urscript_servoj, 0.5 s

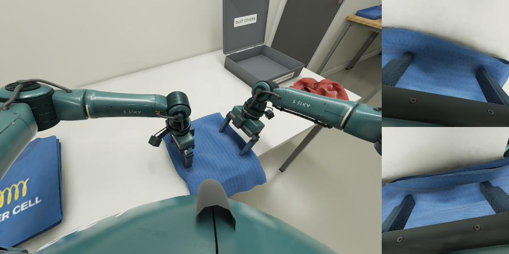R joints 73 29 -91 72 -78 74 -87, 492 -105 823, -22 32 -92, -81 -58 -1, 110. L joints 75 26 -97 97 -106 79 17, 429 77 822, 0 1 -100, 83 56 1, 110. Torso joints 398. Base. Head 6 49. Camera 106 8 1323, 66 7 -75, 10 -99 0
servoj([1.2690, 0.5050, -1.5903, 1.2591, -1.3690, 1.2853, -1.5169]) # right
rq_move(1) # right
servoj([1.3077, 0.4614, -1.6939, 1.6951, -1.8421, 1.3771, 0.3027]) # left
rq_move(0) # left
set_torso([0.398])
set_base([0.000, 0.000, 0.0000])
set_head([0.1017, 0.8502])

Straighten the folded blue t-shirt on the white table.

servoj([1.2645, 0.4998, -1.5958, 1.2494, -1.3725, 1.2874, -1.5195]) # right
servoj([1.3044, 0.4591, -1.6966, 1.6909, -1.8430, 1.3752, 0.3014]) # left
